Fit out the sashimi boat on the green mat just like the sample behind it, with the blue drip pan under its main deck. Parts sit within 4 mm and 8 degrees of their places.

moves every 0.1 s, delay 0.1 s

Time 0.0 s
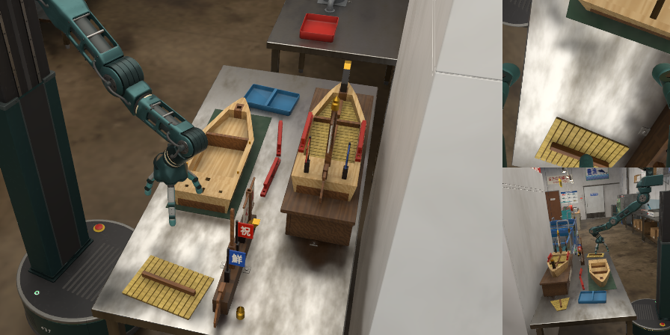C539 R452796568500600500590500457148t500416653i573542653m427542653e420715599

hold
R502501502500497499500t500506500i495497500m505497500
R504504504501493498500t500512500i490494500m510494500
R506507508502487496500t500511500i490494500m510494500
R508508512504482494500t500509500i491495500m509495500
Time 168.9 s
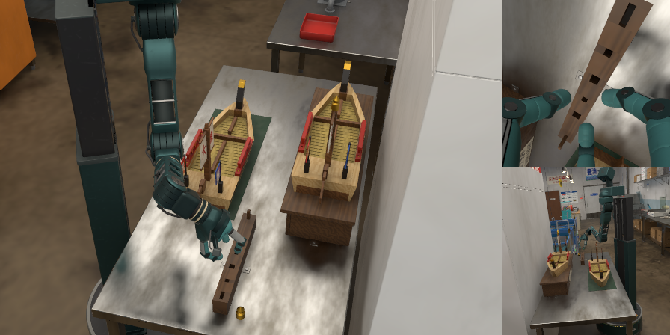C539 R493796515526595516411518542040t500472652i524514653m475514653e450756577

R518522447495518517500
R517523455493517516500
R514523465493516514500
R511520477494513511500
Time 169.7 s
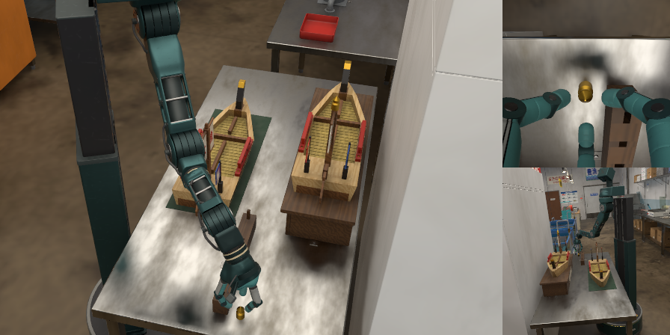C539 R501810491500600500427500568040t500472652i524514653m475514653e463747564

hold
R502507502500500500500
R503513503
R502516502
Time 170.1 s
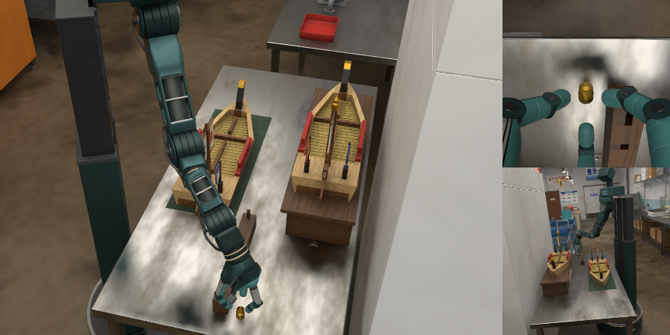C539 R501812492500600500427500568040t500472652i524514653m475514653e463747564

R500516500
R500516500
R500515500
R500515500
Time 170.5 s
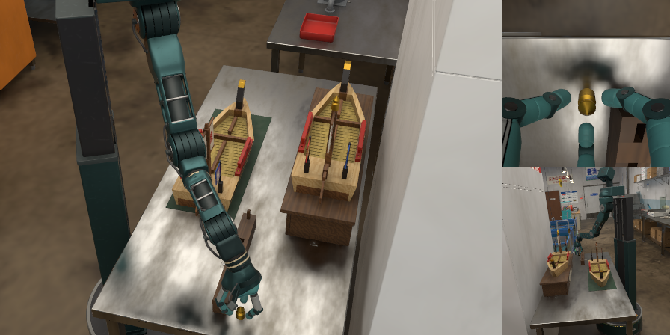C539 R501819492500600500427500568040t500472652i524514653m475514653e464746563

R500514500
R500508500
R500502500
hold
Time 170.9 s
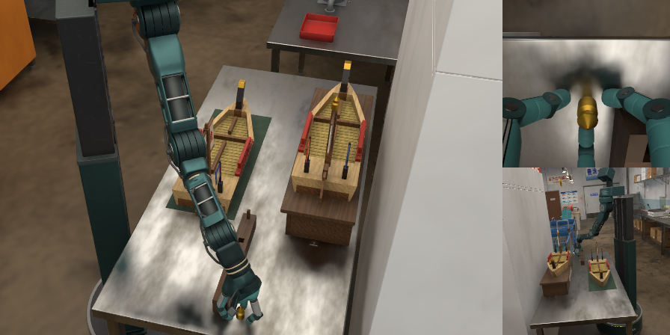C539 R501823492500600500427500568040t500472652i524514653m475514653e464745562

hold
Rt500505500i495497500m505497500
hold
Rt500505500i495497500
Rt500505500i495497500m505497500
Rt500505500i495497500m505497500
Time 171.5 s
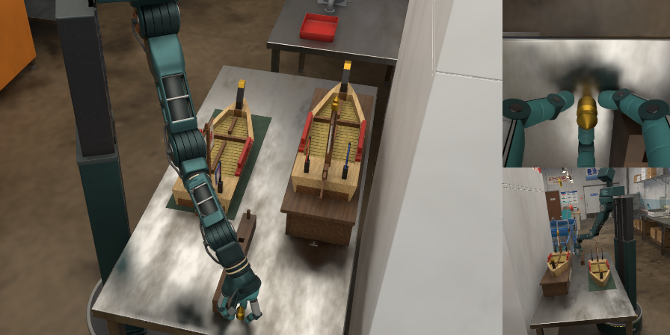C539 R501823492500600500427500568030t500477652i520511653m479512653e464745562

Rt500505500i495497500m505497500
Rt500505500i495497500m505497500
Rt500505500i495497500m505497500
Rt500502499i497498498m503498498
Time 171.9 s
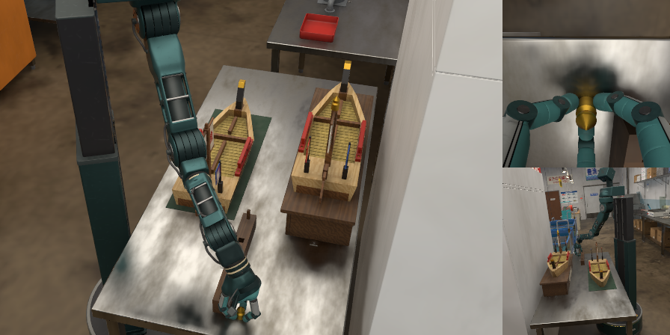C539 R501823492500600500427500568019t500482653i515509653m484509653e464745562

Rt500505497i491495495m508495495
Rt500509495i487492492m513493492
Rt500511495i485492492m514492492
R500495500i486492492
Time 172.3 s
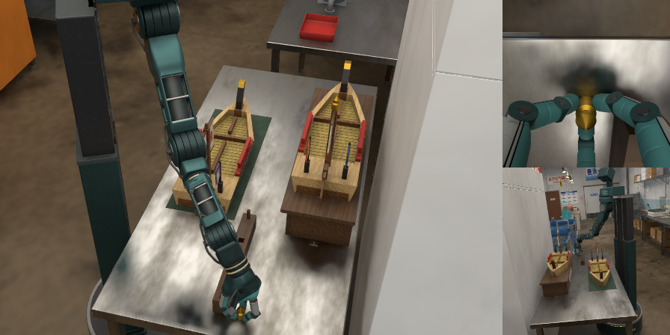C539 R501823492500600500427500568016t500483652i514508653m486508652e464745562

R500487500
R500481500
R500479501501500500500
R500477501
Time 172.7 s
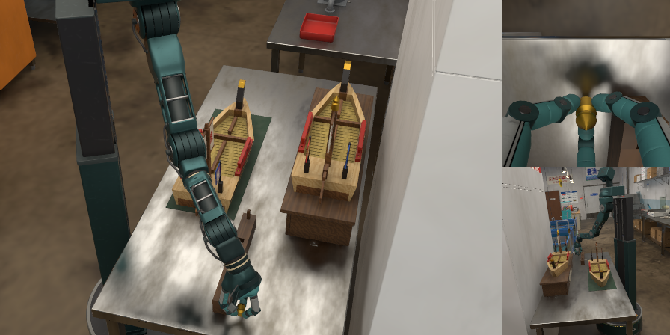C539 R501817492500600500427500568016t500484652i514508653m486508652e463746564

R500474500
R500473500
R500475500
R500482500
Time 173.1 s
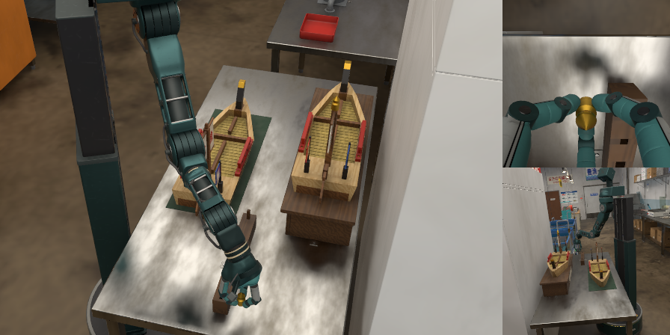C539 R501806492500600500427500568016t500484652i514508653m486508652e463747565

R500491500
R500498500
hold
hold
R505491503500497500500
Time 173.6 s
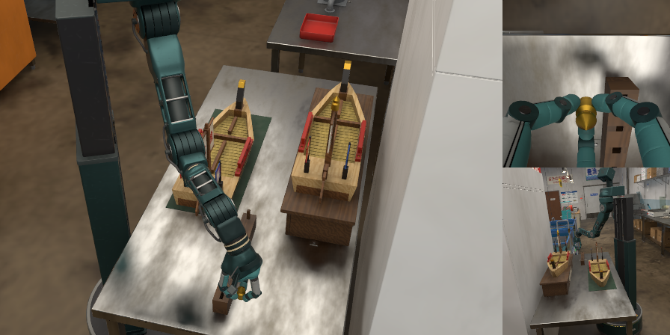C539 R501803492500600500427499568016t500484652i514508653m486508652e463747565

R511482508500494500500
R518473513500491500500
R524467518500488500500
R531461523500486500500
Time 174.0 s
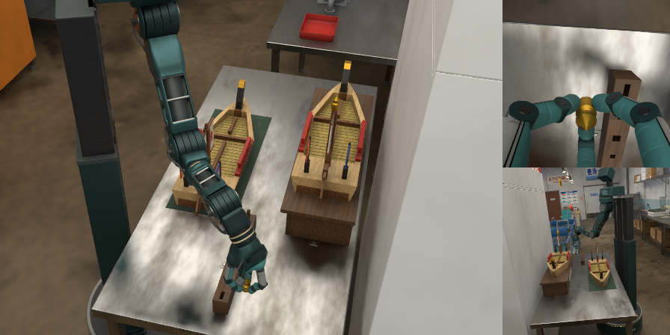C539 R507794496500600500420500560016t500484652i514508653m486508652e466747566

R535459527501486500500
R537458528501486500500
R536458529500486499500
R536459530500486499500
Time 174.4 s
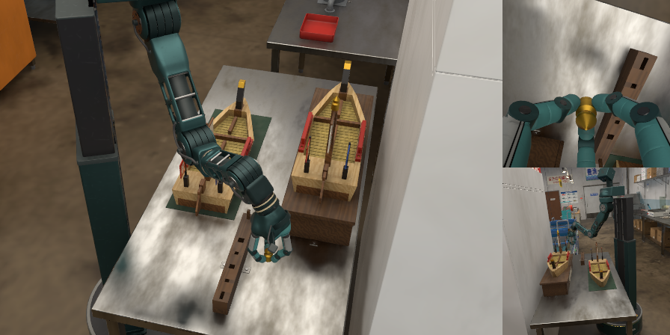C539 R519779506500600500411500545016t500484652i514508653m486508652e471745566

R535459531500487499500
R535459532500487500500
R534458532500487499500
R534458532500488499500
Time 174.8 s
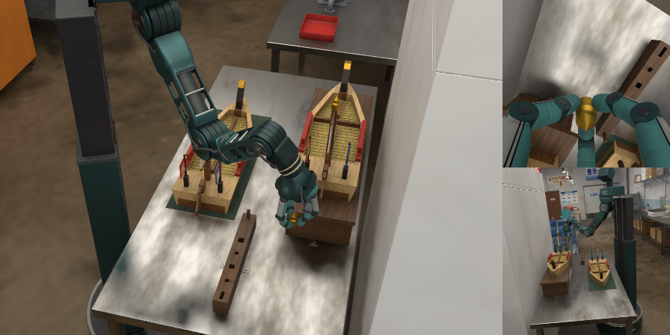C539 R536759521501600499403501524016t500484652i514508653m486508652e484739567

R533458533500488498500
R532459534500488498500
R531459535500488497500
R529459537499489497500
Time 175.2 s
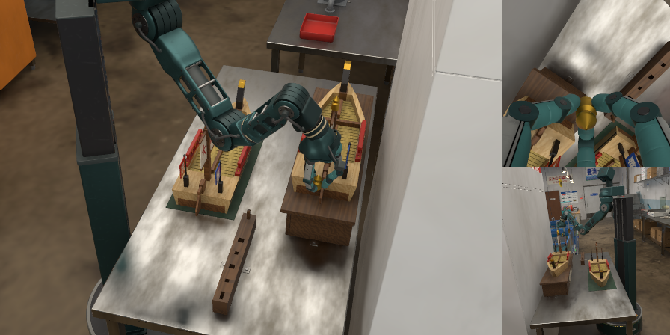C539 R550742536504600499400504506016t500484652i514508653m486508652e496730568

R528459538499489496500
R527460540499489496500
R525462542499490495500
R522466547499490495500
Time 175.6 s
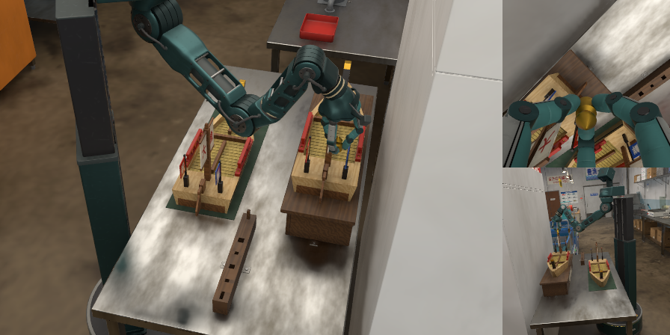C539 R561724553510600498401509490016t500484652i514508653m486508652e507721574

R519470550499490495500
R517477554499489495500
R515484558499489496500
R513490560500489497500t500510495i486491492m512493494
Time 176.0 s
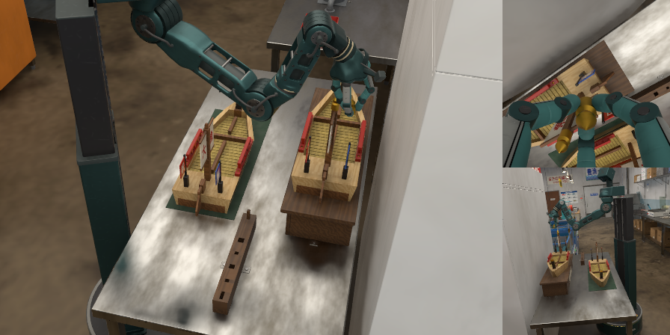C539 R568713572517599498404516476016t500484652i514508653m486508652e513717581

R512495561500488498500
R512503561499487500500
R510511560499486502500
R507523555499486504500
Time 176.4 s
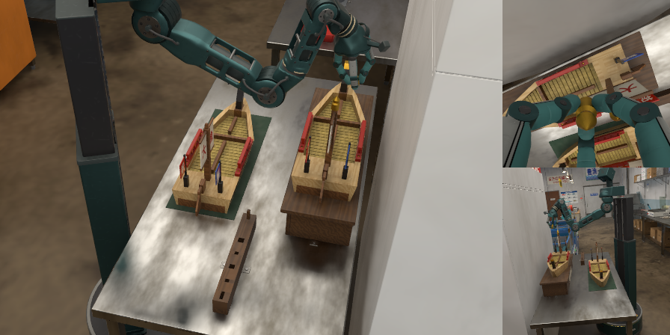C539 R574712601519598500411517457016t500484652i514508653m486508652e518718601

R504534549499486506500
R501543543498485507500
R499546539499486507500
R497545533499488506500
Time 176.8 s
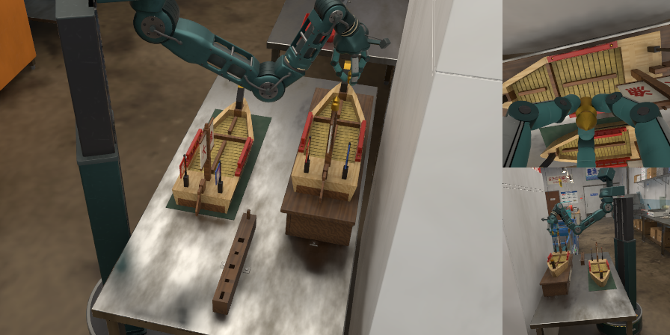C539 R574727622510600500421508439016t500484652i514508653m486508652e515725612

R496540527499490505500
R496530519499492503500
R497522513500494502500
R499511507
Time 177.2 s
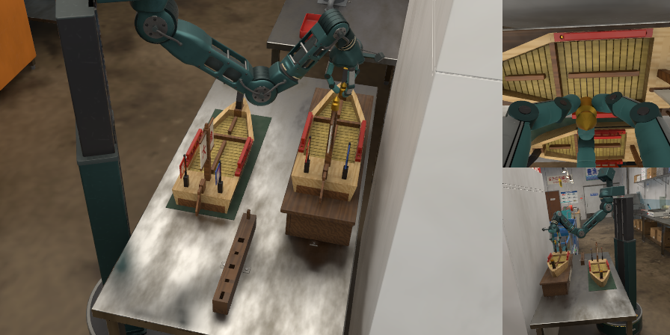C539 R572743632503600499430502428016t500484652i514508653m486508652e511731617

hold
hold
hold
hold
R500500500
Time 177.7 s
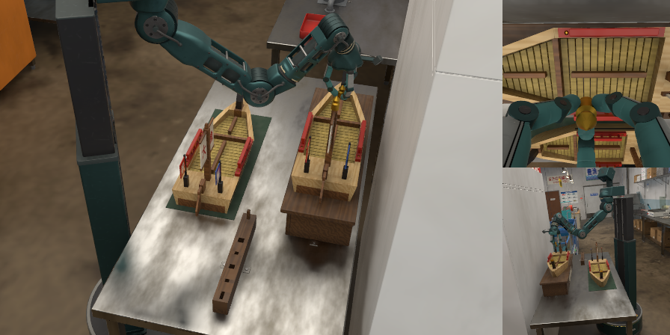C539 R572744633503600500431502427016t500484652i514508653m486508652e510732617

B495500500
B486500500
B476500500
B466500500
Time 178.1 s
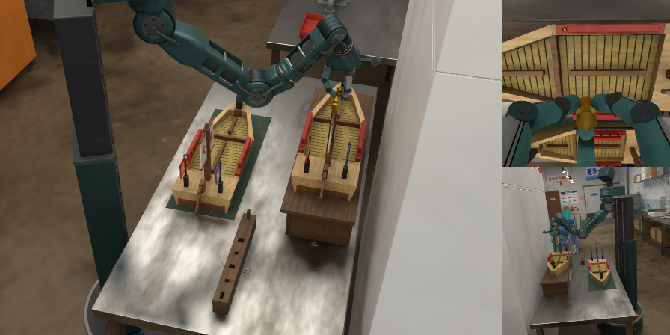C539 R568745632502600500431501427016t500484652i514508653m486508652e505732616

B457500500
B450500500
B444500500
B438500500
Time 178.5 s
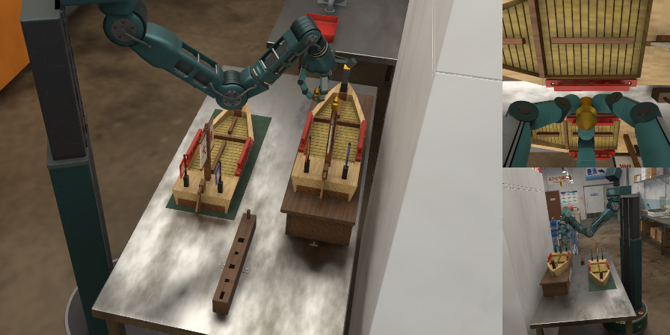C539 R547744627503600500431502427016t500484652i514508653m486508652e485732611

B433500500
B430500499
B430500499
B430500500
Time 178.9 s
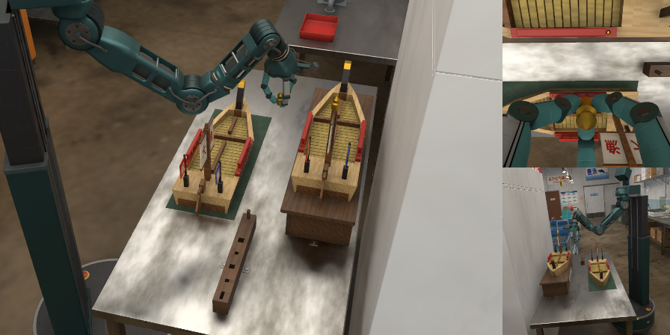C539 R523745621503600500431502427016t500484652i514508653m486508652e464732606

B432500500
B435500500
B440500499
B446500500
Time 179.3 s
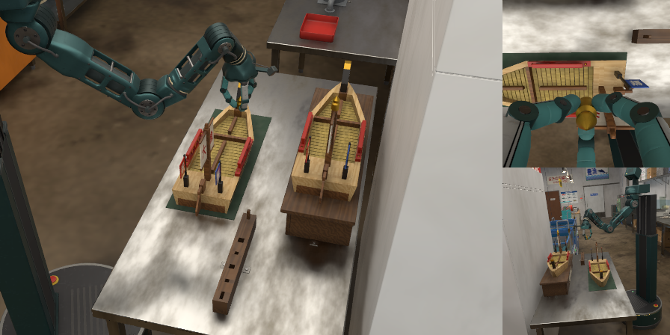C539 R492744613503600500431502428016t500484652i514508653m486508652e430732597

B453500500
B461500500
B470500500
B480500500
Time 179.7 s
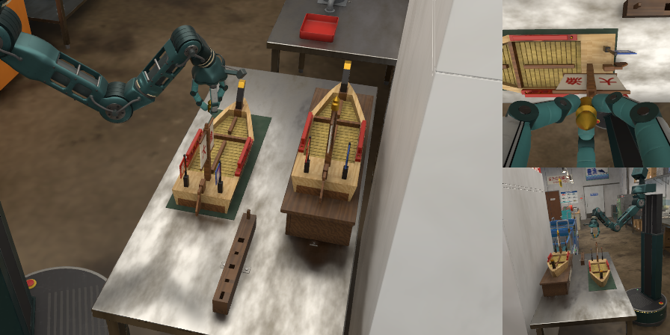C539 R474744609503600500431502428016t500484652i514508653m486508652e413732593

B489500500
hold
R502501500500500501500
hold
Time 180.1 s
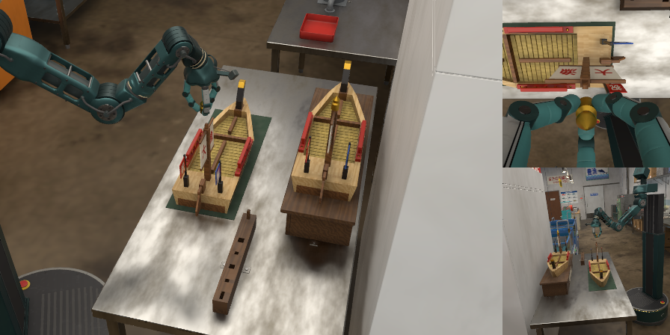C539 R472744609503600500431502428016t500484652i514508653m486508652e410732592

R500500500
hold
hold
hold
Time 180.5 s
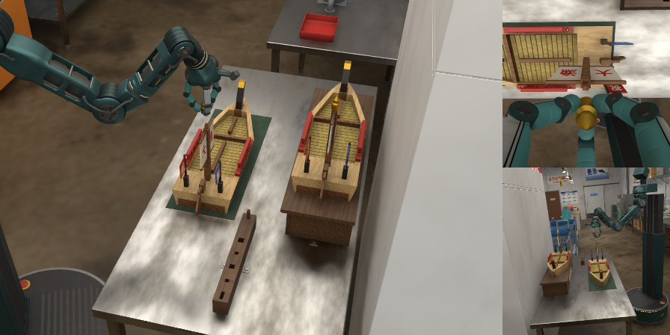C539 R472744609502600500431502428016t500484652i514508653m486508652e410732592

hold
R501502500
R502507500
R504514499
